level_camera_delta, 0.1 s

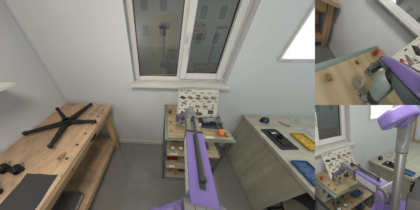R 203 735 715, 0 100 -1, -31 1 95, 47, tips 15 17 122, 23 78 123, 6 78 123, -8 32 78, -18 32 71. Base. Camera 798, 0 59 81, 100 0 0

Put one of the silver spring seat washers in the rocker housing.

R494509502501502501500t500500500i500501500m500500499r500500500l500500501 B500500500
